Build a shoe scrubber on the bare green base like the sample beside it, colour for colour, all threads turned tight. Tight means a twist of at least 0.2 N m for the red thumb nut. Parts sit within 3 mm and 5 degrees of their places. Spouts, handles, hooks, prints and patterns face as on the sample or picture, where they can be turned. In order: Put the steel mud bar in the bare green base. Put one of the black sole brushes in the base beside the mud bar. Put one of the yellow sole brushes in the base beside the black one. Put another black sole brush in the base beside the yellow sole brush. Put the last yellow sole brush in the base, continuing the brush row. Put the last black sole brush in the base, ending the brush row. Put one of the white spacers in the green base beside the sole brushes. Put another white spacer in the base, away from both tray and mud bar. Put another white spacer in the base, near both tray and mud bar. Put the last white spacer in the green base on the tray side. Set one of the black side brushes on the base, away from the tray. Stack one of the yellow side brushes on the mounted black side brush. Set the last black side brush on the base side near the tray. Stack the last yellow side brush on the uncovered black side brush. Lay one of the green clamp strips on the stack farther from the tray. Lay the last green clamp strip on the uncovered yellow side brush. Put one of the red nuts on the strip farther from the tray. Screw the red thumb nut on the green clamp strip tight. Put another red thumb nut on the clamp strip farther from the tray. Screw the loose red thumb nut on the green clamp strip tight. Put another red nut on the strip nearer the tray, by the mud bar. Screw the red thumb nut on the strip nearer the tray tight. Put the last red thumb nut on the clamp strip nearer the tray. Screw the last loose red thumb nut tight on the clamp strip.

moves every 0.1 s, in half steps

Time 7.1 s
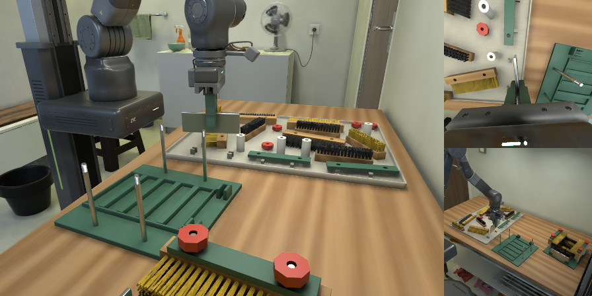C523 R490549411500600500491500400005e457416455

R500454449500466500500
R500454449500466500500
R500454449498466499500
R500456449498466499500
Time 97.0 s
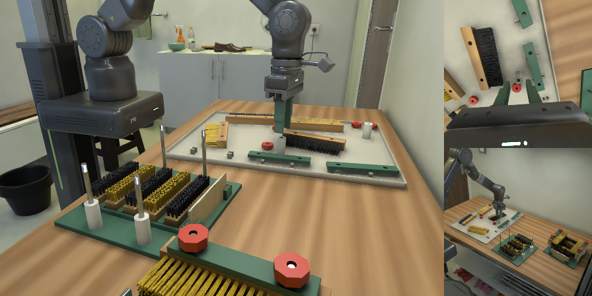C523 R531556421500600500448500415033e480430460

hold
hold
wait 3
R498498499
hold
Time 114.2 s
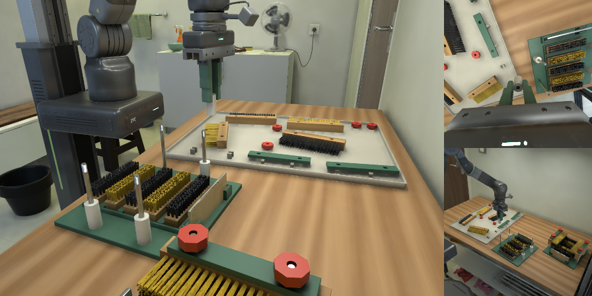C523 R488533403500600500448500415019e448411457

R405480462
R416488467
R429498473
R453506482
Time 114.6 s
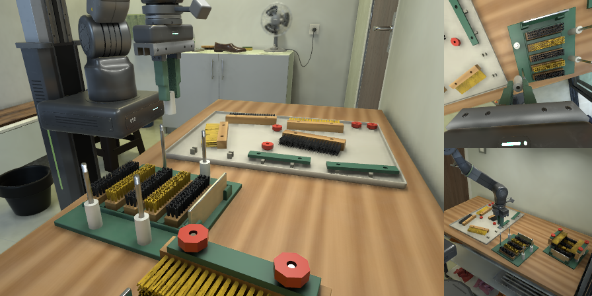C523 R469531395500600500448500415019e439408455

R476510491
R490508498
hold
hold
hold
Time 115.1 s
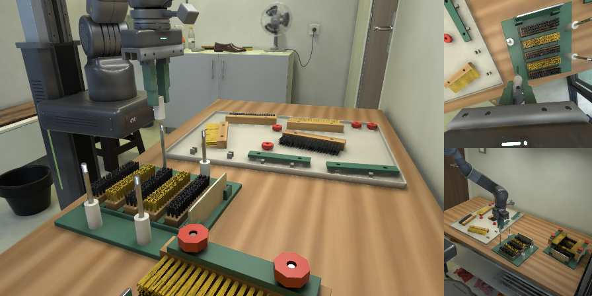C523 R466533394500600500448500415019e438408453

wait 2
R500498504
hold
R501500503
hold
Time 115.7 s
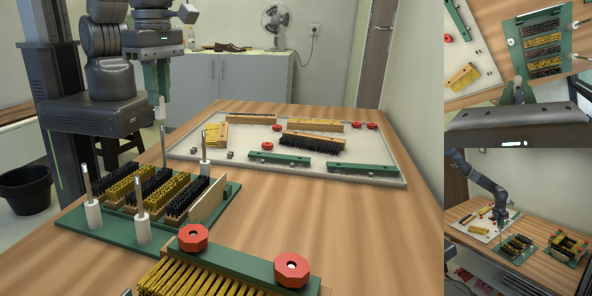C523 R466533394500600500448500415019e438408453

hold
R499506502
R499514502
R501516503
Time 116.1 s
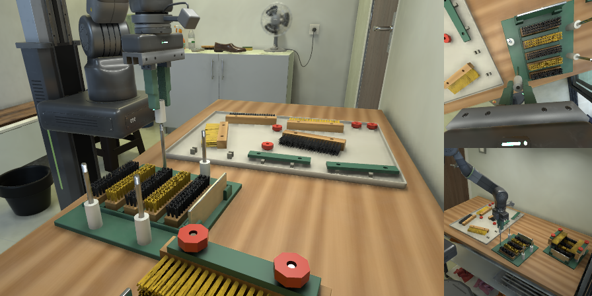C523 R466535394500600500448500415019e439409452

R501514503
R499512502
R499512502
R499512502
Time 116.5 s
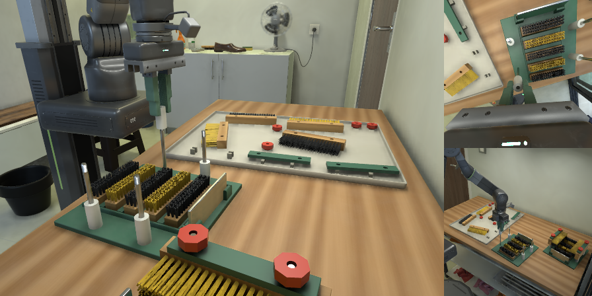C523 R466538394500600500448500415019e441410451

R499512502
R499510502
R499508502
hold
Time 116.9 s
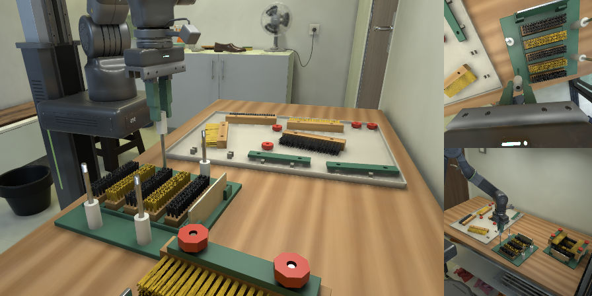C523 R466540394500600500448500415019e442411449

hold
hold
R499508502
R499522502
R499536502
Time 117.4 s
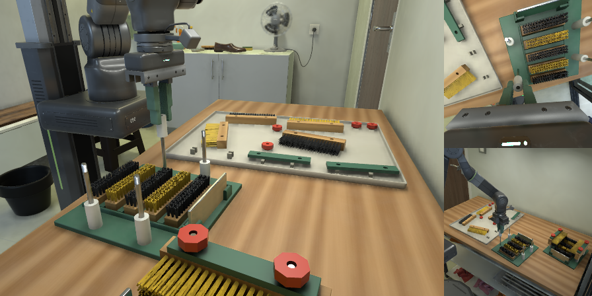C523 R466543394500600500448500415019e443412448

R499548502
R498554504
R498556504
R499550502
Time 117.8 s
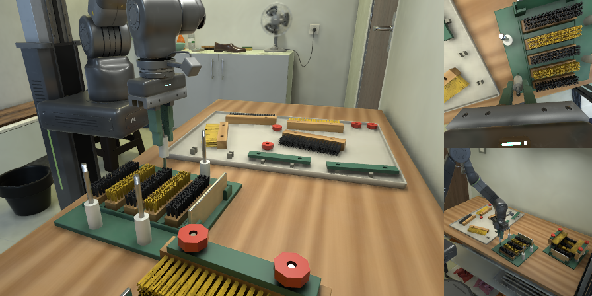C523 R466555394500600500448500415019e448418441

R499544502
R499532502
R499520502
hold
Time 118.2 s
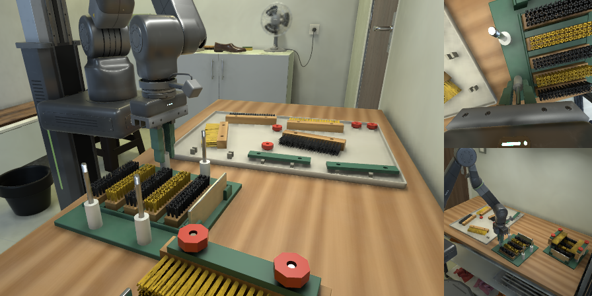C523 R466562394500600500448500415019e452422436

R498500504
hold
hold
R499498502500500500511
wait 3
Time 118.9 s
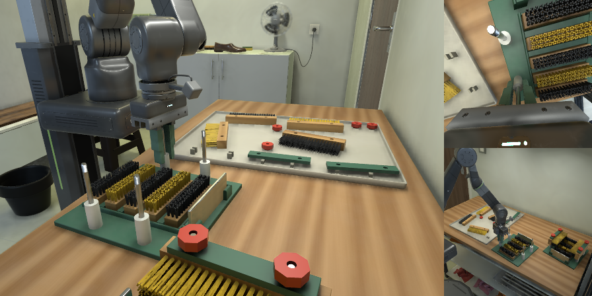C523 R466563394500600500448500415025e452422436

hold
hold
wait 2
R501488503
R501474503
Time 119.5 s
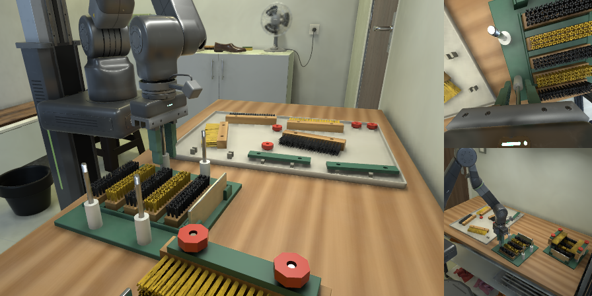C523 R466562394500600500448500415030e452422437

R499452502
R498432504
R498416504
R500412504
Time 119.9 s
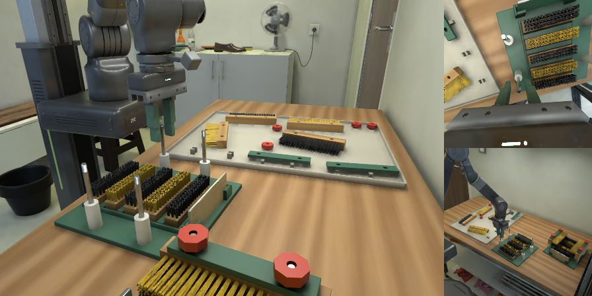C523 R466548394500600500448500415030e445414445

R508430520500496500500
R521456539500494500540
R534480563500492500540
R544496581500490500540
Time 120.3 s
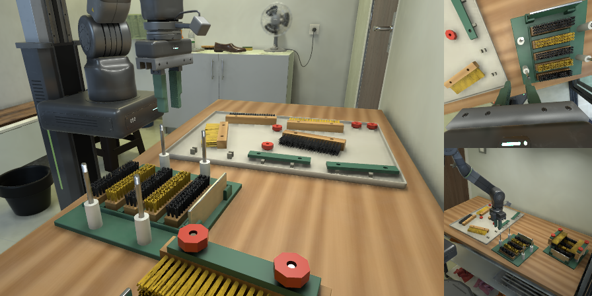C523 R471537402500600500451500413030e441409456

R548508589502490501540
R549516592502490501540
R549522592501490498531
R548526589501488498500
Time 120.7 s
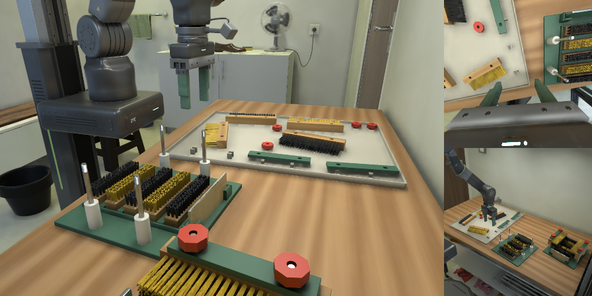C523 R480540419499600500457500409070e446408465

R548526589501488498500
R550526590501490498500
R548524589500490500500
R548524589500488500500
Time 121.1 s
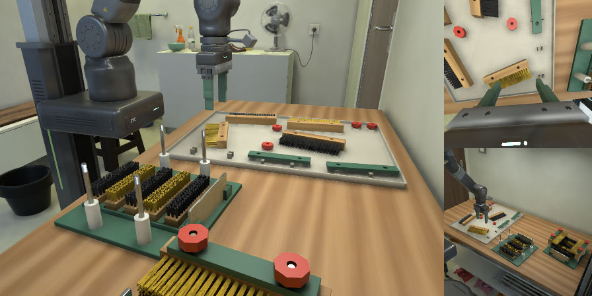C523 R493546441500600499466499406076e454409473

R548526589503488499500
R548526589503490499500
R550526590501490498500
R550524590501488498500
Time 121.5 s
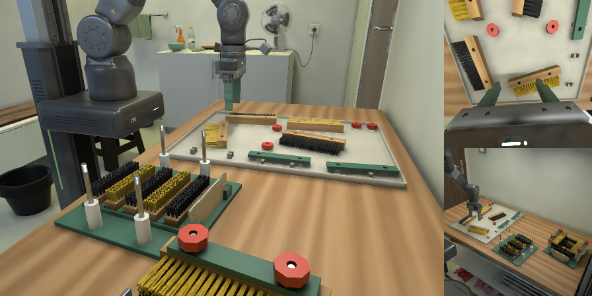C523 R504552461500600500474500403076e463413483

R549524588500488500500
R548524585500490500500
R543524578503490499500
R533522565503492499500
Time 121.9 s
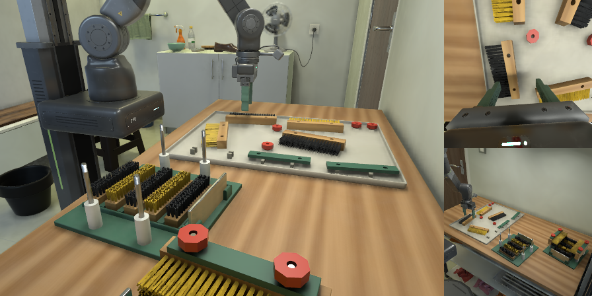C523 R514558480500600500482499402076e471418494

R522518542
R512514521501498498500
R503508508
hold
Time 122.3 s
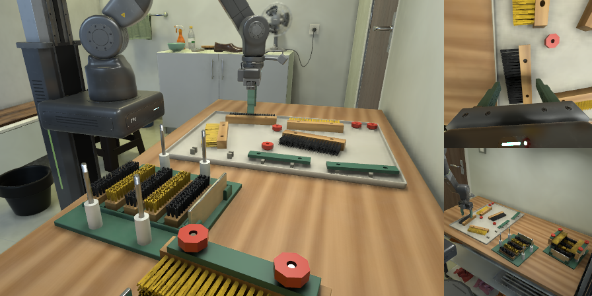C523 R518561486500600500485500401076e475421498

hold
hold
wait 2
R497498496
hold
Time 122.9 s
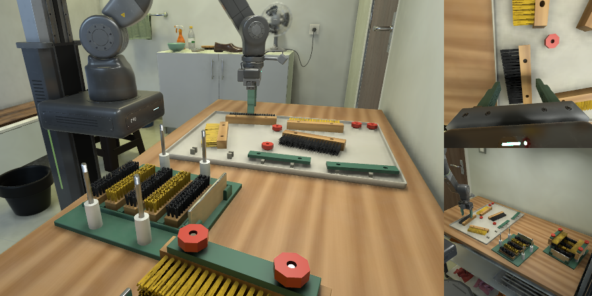C523 R518561486500600500485500401076e475421497

hold
hold
R498508499
R498518499
R498528499
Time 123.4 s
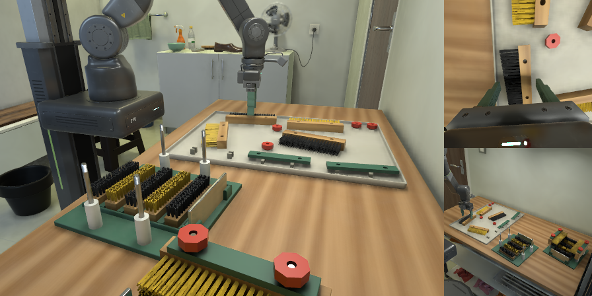C523 R518563486500600500485500401076e477422497

R498534499
R498530499
R498520499
R498510499
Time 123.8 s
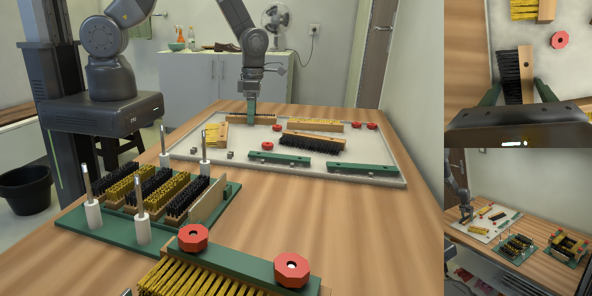C523 R518570486500600500485500401076e481426498

hold
hold
R498498499500498500480
hold
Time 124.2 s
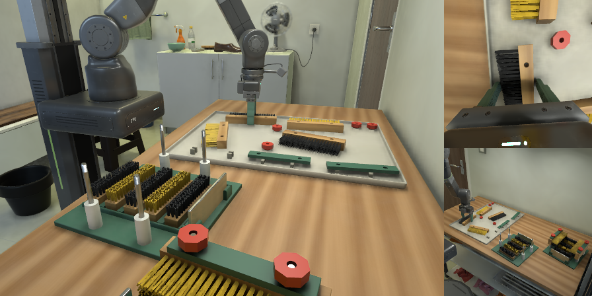C523 R518570486500600500485500401076e482427498

R498498499500500500500
hold
hold
hold
hold
R497498501500500500490
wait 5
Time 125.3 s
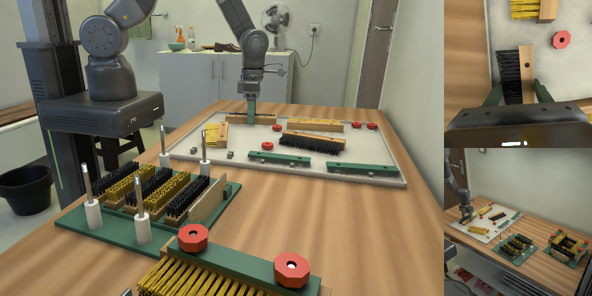C523 R518570486500600500485500401063e482427498

R498488499
R497474496
R494458490
R490448480
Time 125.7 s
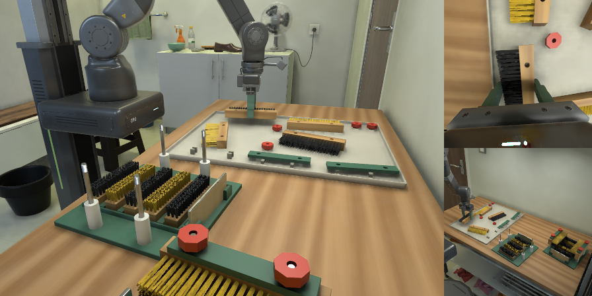C523 R517563484500600500485500401063e478423497

R479454452500504500500
R466464426
R461470410500504500500
R460472408498506499500
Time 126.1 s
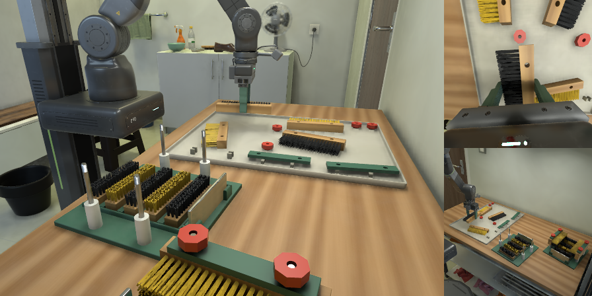C523 R510556468500600501482501402063e470417488

R461472406497506501500
R459472405499504502500
R458472407500504500500
R458472407498506499500
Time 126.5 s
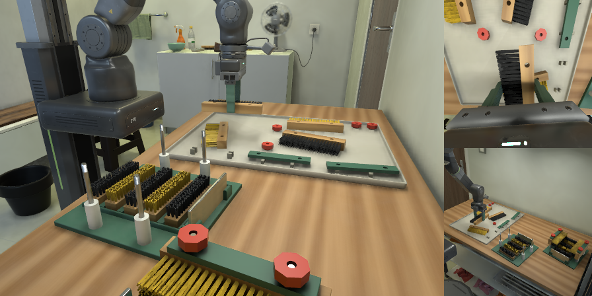C523 R501550447500600501478501402063e462413476

R458472407497506501500
R459472405
R461472406497504501500
R461472406497506501500
